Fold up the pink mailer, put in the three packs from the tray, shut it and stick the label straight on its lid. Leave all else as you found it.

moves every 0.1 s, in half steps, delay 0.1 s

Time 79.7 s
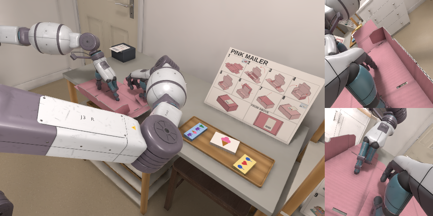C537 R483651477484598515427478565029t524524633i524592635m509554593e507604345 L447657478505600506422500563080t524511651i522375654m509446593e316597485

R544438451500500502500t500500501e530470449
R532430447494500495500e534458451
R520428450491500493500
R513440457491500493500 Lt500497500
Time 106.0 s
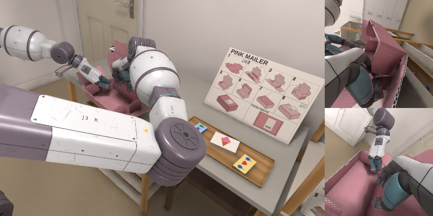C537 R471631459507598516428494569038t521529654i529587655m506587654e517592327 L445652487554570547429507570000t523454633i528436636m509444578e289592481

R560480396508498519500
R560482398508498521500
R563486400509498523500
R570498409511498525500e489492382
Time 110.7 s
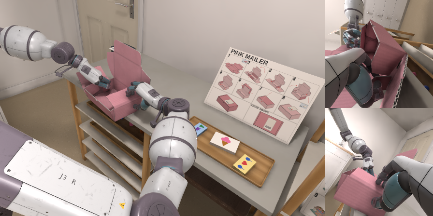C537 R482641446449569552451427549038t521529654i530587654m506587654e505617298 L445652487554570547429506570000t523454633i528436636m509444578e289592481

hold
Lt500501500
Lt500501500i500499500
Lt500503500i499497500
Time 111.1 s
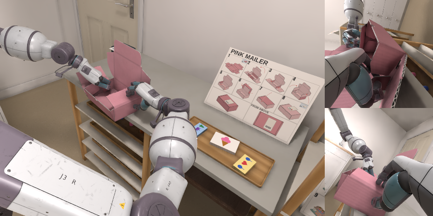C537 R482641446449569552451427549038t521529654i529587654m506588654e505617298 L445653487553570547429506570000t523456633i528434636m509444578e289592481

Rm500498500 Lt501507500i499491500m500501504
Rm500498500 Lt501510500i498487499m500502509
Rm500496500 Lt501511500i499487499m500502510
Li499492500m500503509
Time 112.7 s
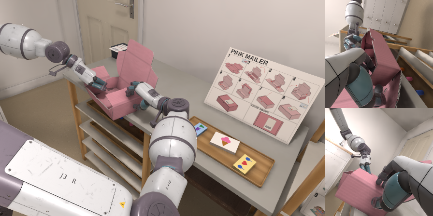C537 R482641446449569551451427549038t521529654i529587654m506587654e505617299 L438652481553573543432506573014t524466633i526418635m509445596e283588481

L482496482
L495500493498502502500m500500499
hold
hold
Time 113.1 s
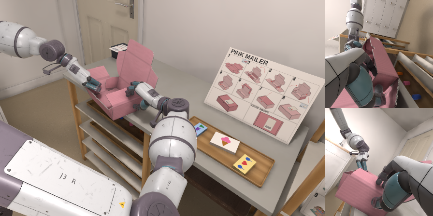C537 R481641446449569551451427549038t521529654i529587654m506587654e505617299 L434650477553574541434506575014t524466633i526418635m508446593e280586480

hold
Rm501495499
L498498500
hold
Rm500495500 L498498500
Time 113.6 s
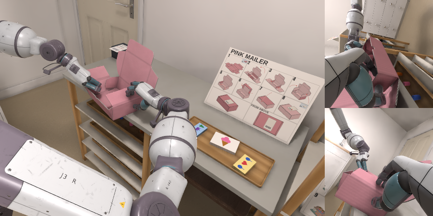C537 R482641446449569551451427549038t521529654i529587654m506587654e505617299 L434650477553574541434506575014t524466633i526418635m508446593e280586480

hold
hold
hold
Lt500497500i500504500
Lt501495500i501505500
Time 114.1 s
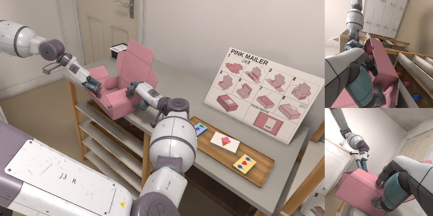C537 R482641446449569552451427549038t521529654i529587654m506587655e505617299 L434650477553574541434506575014t524466633i526418635m508446593e280585480

Li501505500
Lt500497500i501505500
Rm499495498 Li501505500
Lt500498500i501505500
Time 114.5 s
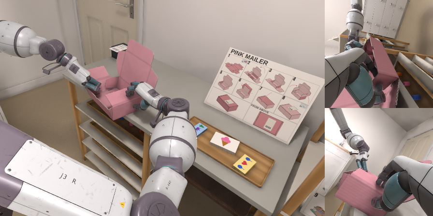C537 R482641446449569552451427549038t521529654i529587654m506587655e505617299 L434650477553574541434506575006t524462633i527425636m508446593e280585480

Lt500497500i500505500
Rm500495499 Lt500496500i500505500
Lt500496500i500505500
Lt500496500i501505500
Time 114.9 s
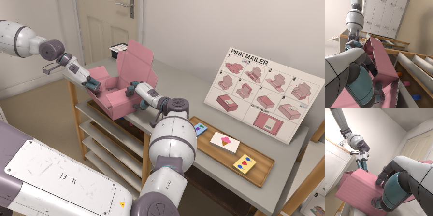C537 R481641446449569551451427548038t521529654i529587654m505587654e505617299 L434650477553574541434506575000t524458633i527431636m508446593e280585480

Lt500495500
Lt500495500
Rm501495499 Lt500498498i500503498
Lt501492495i501510494m500500497
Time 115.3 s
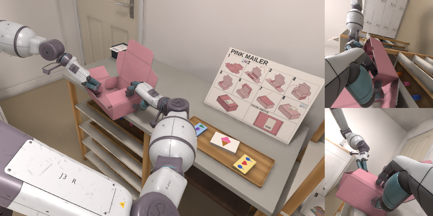C537 R481641446449569551451427548038t521529654i529587654m505587654e505617299 L434650477553574541434506575000t524454634i528434636m508446593e280585480

Lt502486491i503515490m500501496
Lt503484491i504515490m500500496
Lt503483491i504516489m500500496
Lm500500496
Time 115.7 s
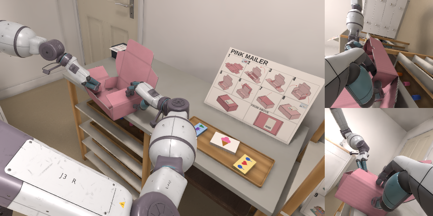C537 R482641446449569551451427549038t521529654i529587654m506586654e505617299 L434650477554574541434506575000t524454632i528436635m508446589e280585480

Lm500500496
Rm500496499 Lm500500496
L504504502
L507508507m500500496
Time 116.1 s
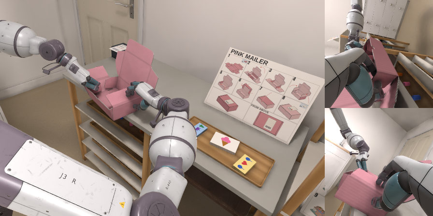C537 R482641446449569551451427549038t521529654i529587654m506586654e505617299 L434650477554574540434506575000t524454633i528436635m509446583e280585480

L511512509
Rm500497500 L513514511
L511514509m500499498
hold
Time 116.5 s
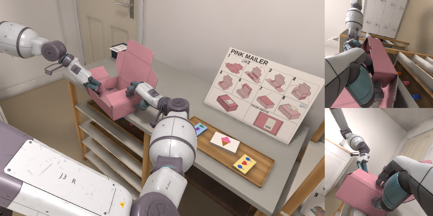C537 R482641446449569552451428549037t521529654i529587654m506585654e505617299 L436652479554574540434506575000t524454632i528436635m509446580e281586481

Rm500498500
Rm500499500
hold
R498508502496504498500
R491514505493512493500m500500501
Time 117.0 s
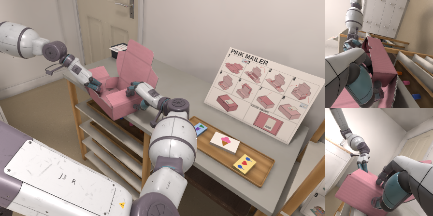C537 R482641446449569552451428549037t521529654i529587654m506585654e505617299 L436652479553574540434506575000t524454632i528436635m509445579e282586481

R487516511485512486500
R486514515474506479500
R488510515469502474500m500500501
R491512513467500474500e547424533
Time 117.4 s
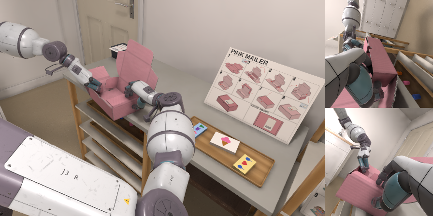C537 R480642448460579546448439560038t521529654i529587654m506587655e508612298 L436652479553574540434506575000t524454632i528436635m509445579e282587481

R493514509469500474500
R497516508470500477500
R499518506476500481500m500497500
hold
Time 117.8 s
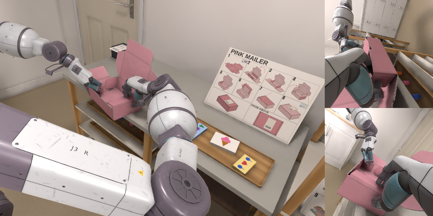C537 R478642449475592531440460569039t521529654i529587654m506589654e516598304 L436652479553574540434506575000t524454632i528436635m509445579e282587481

R502524500m500497501
hold
Ri501499500m499496502
hold
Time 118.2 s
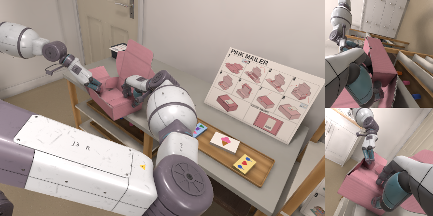C537 R478642449477593529439463570039t521529654i529587654m506588653e517596306 L436652479553574540434506575000t524454632i528436635m509445579e282587481

R504522500 Lt502491496i502508495
R504518500 Lt500501500i500501500
R504514500m500496502 Li500499500
R504512500 Lt500501500
R504512500 Lt500501500i499498500
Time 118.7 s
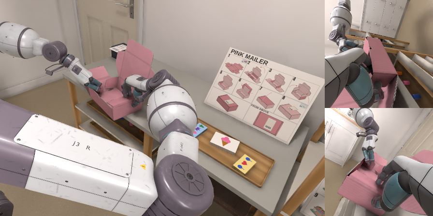C537 R478642449477593528438463570038t521529654i530586654m506587655e517596306 L436652479553574540434506575000t523456633i528435635m509445579e282587481

R504512500i499500500
L496496498t500505500i499494500m500500501
L487482491t500509501i498486500m500501507
Rm500497499 L478468483t501511501i498485500m500500507
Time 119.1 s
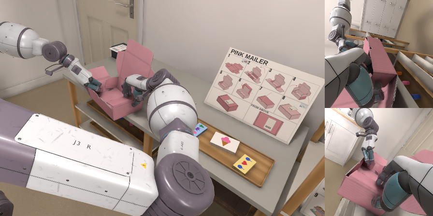C537 R478642449477593528438464570037t521529654i530586654m506587656e517596306 L435651478553574541434506575001t523459633i527431635m509445579e282587481

L470460477t501509501m500500507
L464450476498500500500t500504500m500500507
Rm499497499 L458440475492498499500t500500499m500501506
L461444488484496500500t500498500m500500504
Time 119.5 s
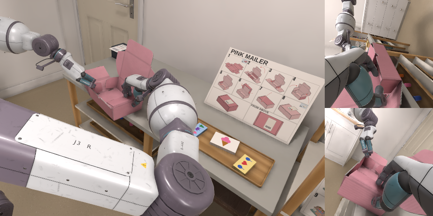C537 R478642449477593527438464570037t521529654i529586654m506587655e517596306 L428642474553574540434507575016t524469634i526418635m509446590e275582479

L471460507473492503500t500498500m500500502
Rm500498500 L483474526466490502500e484472498
L488482535462490502500e490482499
L490484537462490502500e492492497
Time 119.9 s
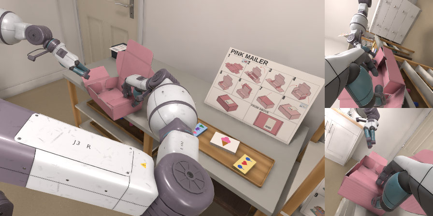C537 R478642449477593527438464570038t521529654i529586654m506587654e517596306 L422634475550582528430520568014t524467633i526418635m509446593e268575478

L490488535462490502500e496500498
L492488533462488502500
L494490532461486504500
L497492530463486504500
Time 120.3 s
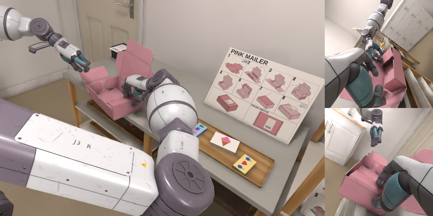C537 R478642449477593527438464570038t521529654i529586654m506587654e517596306 L420631481548587509424536554014t524467633i526418635m509446593e267574477

L499496528465484504500
L501502524467482504500
L506504521469480507500
L510506519469478507500
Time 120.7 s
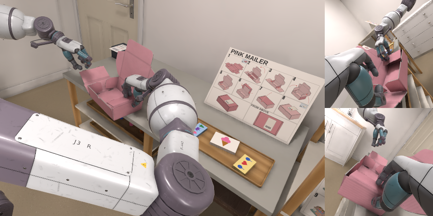C537 R478642449477593527438464570038t521529654i529586654m506587654e517595306 L420630485545589492418544535014t524467633i526418635m509446593e267576477

L510508519469476507500
L510510517469476509500
L510508517471478509500
L512508517471478507500e509492507
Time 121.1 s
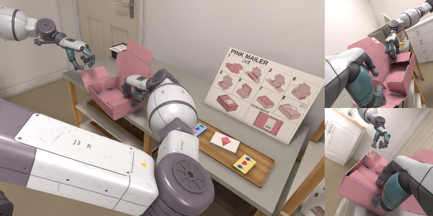C537 R478642449477593527438464570038t521529654i529586654m506587654e517595306 L421632488542589479411544511014t524467633i526418635m509446593e269576478

L512510517471476507500
L510510517471476509500
L508512517471478509500
L510510517471478507500
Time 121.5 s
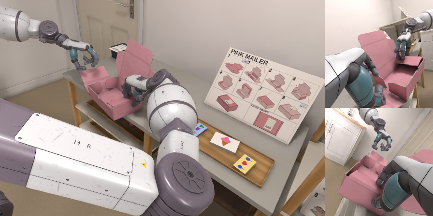C537 R478642449477593527438464570038t521529654i529586654m506587654e517595306 L423633491541585467409539487014t524467633i526418635m509446593e271575479

Rm500498501 L510510517469476507500
L510508517469476509500
L508510517471476509500
L508510517471476509500
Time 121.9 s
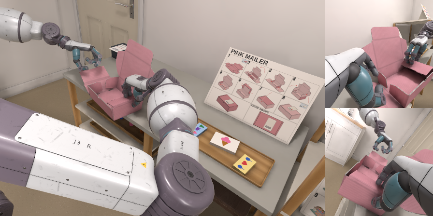C537 R478642449477593527438464570037t521529654i529586654m506587655e517595306 L425635494542579456411528465014t524467633i526418635m509446593e273575480

L508512517471478509500
L510512517471478507500
L510512515471476507500e511484509
L508510515471478507500
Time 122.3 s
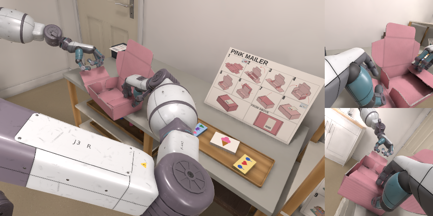C537 R478642449477593527438464570037t521529654i529586654m506587655e517595306 L427636497546571447417514446014t524467633i526418635m509446593e275573482

L506508515475480507500
L505508511481486506500
hold
L502502502498498502500
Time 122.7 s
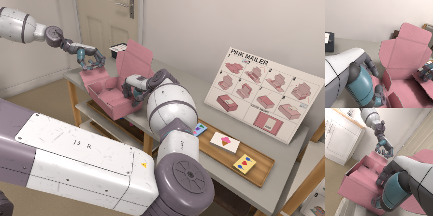C537 R478642449477593527438464570037t521529654i529586654m506587655e517595306 L429637499550564442424500435014t524467633i526418635m509446593e277571483

hold
Rm500499499
hold
Lt500501502i500496502m500500502
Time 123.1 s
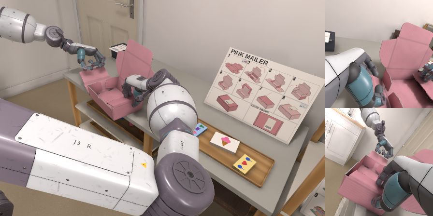C537 R478642449477593527438464570038t521529654i529586654m506587654e517595306 L429637499550564442424500435014t524467633i526418635m509446593e277570483

Lt500515512i499479507m499497513
Lt500542517i500453506m497468540
Rm500498501 Lt498565502i503443499m497427542
Lt495559487i505454492m498406523
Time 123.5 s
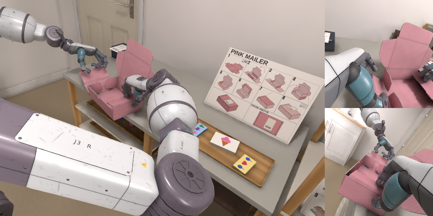C537 R478642449477593527438464570038t521529654i529586654m506587654e517595306 L429637499550564442424500435068t524495650i525383643m507430623e277570483

Lt497535482i504470488m500427499
Lt500515487i502483492
Lt501505494m501487494
Lt501502497
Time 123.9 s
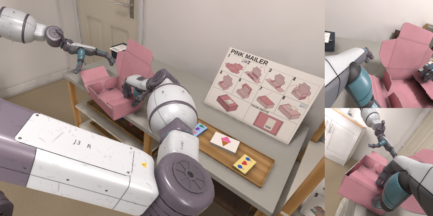C537 R478642449477593527438464570038t521529654i529586654m506587654e517595306 L429637499550564442424500435119t521543633i529343632m506344634e277570483

Lm500498499
Rm499498501 L509512493
L520530480
L532542469
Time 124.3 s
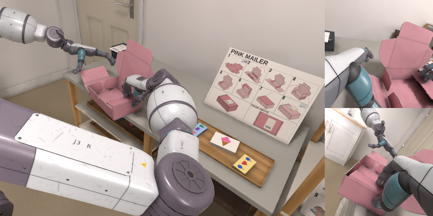C537 R478642449477593527438464570037t521529654i529586654m506587655e517595306 L430639498550564442424500435119t521545630i529340631m506340632e277571484

L536544466
R504508500m500499500 L534542466500498500500
R504502500 L532542467e535504512
R504500500 L527536471e533500512
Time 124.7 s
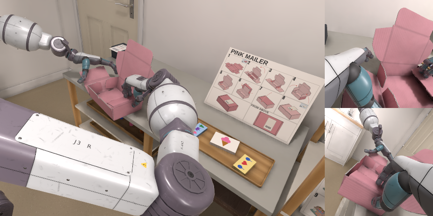C537 R478642449477593527438464570038t521529654i529586654m506587655e517595306 L436648491550564442425500434119t521545630i530340631m506340632e283574485

L523528476e525502509
L516524480e523500509
L516518484
L511514489
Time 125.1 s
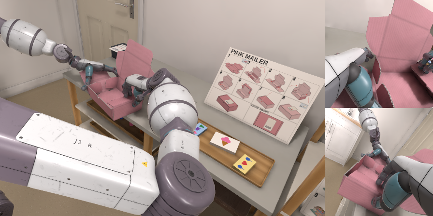C537 R479642449477594527438465571037t521529654i529586654m506586655e517595307 L441653486550564442425500434119t521545630i530340631m506340632e289575487

L505508494
hold
L500500500
Rt500501499
Rm501500500 Lt500496503i500506505m500504504
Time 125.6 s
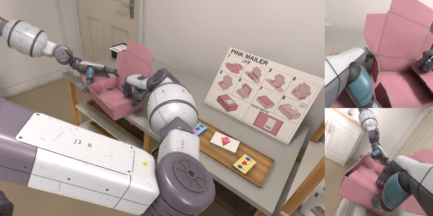C537 R479642449477594526438465571037t521529654i529586654m505586655e517595306 L442654485550564442425500434119t521545630i530340631m506340632e291574488

Lt500493507i500509508m500507507
Lt500490510i500511510m500510509
Lt500489509i500511509m500510509
Lt500488509i500506505m500511509
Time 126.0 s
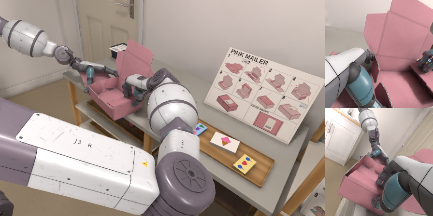C537 R479642449477594526439465571037t521529653i529586654m506587655e517595306 L442654485550564442425500434119t521538637i529350640m506348640e291574488

Lt501496504i500502501m500505504
Lt500504496i500503501m500502501
Rm499500499 Lt500501497i500507503m500500499
Lt500498499
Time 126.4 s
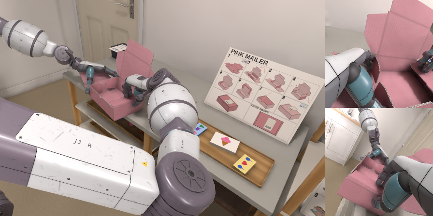C537 R479642449477594526439465571037t521529653i529586654m506587655e517595306 L442654485550564442425500434119t521536639i529353642m506355645e291574488

R500500500 Lt500495503i500505503m500501500
Li500504502m500502500
Rt500502500i500499500 L500502498t501496502i500504502
Rt501506499i500497499 Lt500497502i500505502
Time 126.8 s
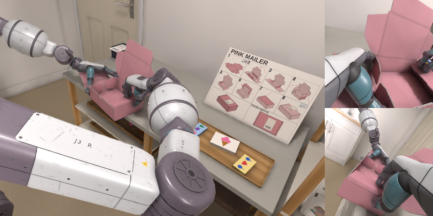C537 R479642449477594526438465571038t521529653i529586654m505587654e518595306 L442654485550564442425500434119t521533640i529357644m506357645e291574488

L498502498t500496503i500506503m500501501
Lt500495503
Rm500498500 L498502498t500493504i500508504m500503502
Lt500492504i500511505m500505503
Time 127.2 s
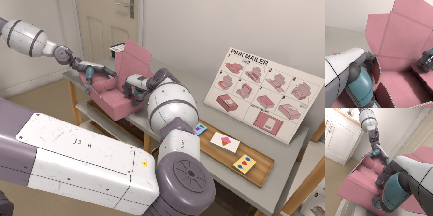C537 R479642449477594526438465571036t521530653i529584653m505588654e518595306 L441654484550564442425500434119t521530642i530358645m506358646e291574488

L502502498t501491504i500511505m500505503
Lt501488504i500511505m500505503
Lt501487505i499511505m500504502
Lt501489503
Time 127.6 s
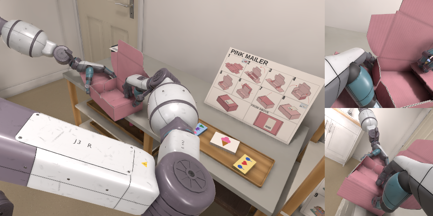C537 R479642449477594526438465571035t521529653i529584653m505587654e518595306 L441654484550564442425500434119t520527644i530362648m506364650e291574488

Lt502494502i499508503m500501501
Lt502497500i499506502m500499500
Lt502500499i499506502m500498500
Lt502502499i499505502m500498500
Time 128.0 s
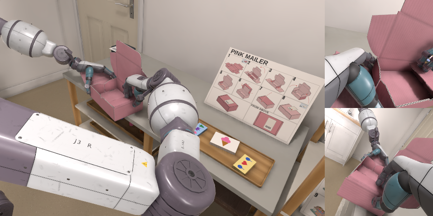C537 R479642449477594526439465571036t521529653i529584653m505586654e518595306 L441654484550564442424500434119t521525645i530361648m506366651e290575488

R498506502498500500500 Lt501502499i499504502m500498500
R500512500496500498500 Lt501502499m500498499
R504518498494500495500 Li500503501
R504522496494498495500 Li500502501
